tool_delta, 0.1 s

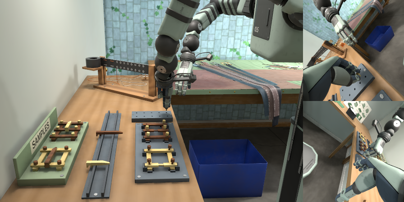R 144 331 1063, 1 100 0, -38 1 -92, 81, tips 13 -10 103, 18 89 104, 3 90 105, -11 90 102. L 56 340 906, 0 100 0, 3 0 -100, 0, tips 12 -34 104, 21 -49 107, 5 -40 103, -8 -35 49. Base. Camera 399, 0 34 94, 100 -1 0

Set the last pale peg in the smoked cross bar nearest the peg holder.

R500500500 L484519488t502493498i498507497m500499501r500499499 B500500500
